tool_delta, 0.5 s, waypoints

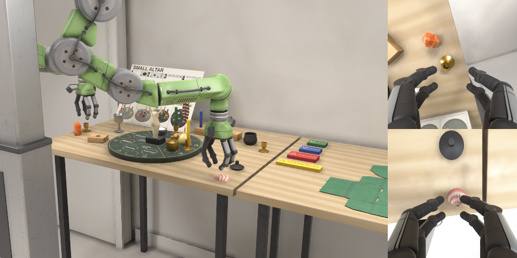R 87 509 1420, 2 100 1, 81 -1 -59, 29, tips 18 -23 146, 18 23 146, -18 23 147, -18 -23 147. L -477 490 1997, 1 100 0, -65 1 76, 60, tips 18 38 146, 18 -38 147, -18 -38 146, -18 38 146. Base. Camera 563, 0 27 96, 100 -1 0

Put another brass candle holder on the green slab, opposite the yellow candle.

R501510505501500500500t500500500i500500500m500500500r500501499 L497490496499500499501t500500500i500499500m500500500r500501500 B500498499
